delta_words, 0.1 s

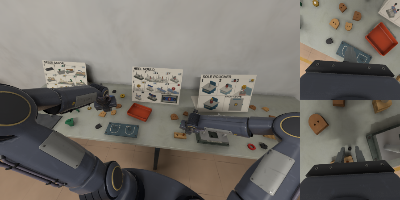R 254 676 383, 12 94 32, 93 0 -37, 32. L -255 530 444, -9 94 33, 96 0 28, 0. Base. Camera 710, 0 71 71, 100 0 0

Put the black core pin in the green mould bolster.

R down 5 away 2 tipaway 0 L right 0 open 1 B500500500
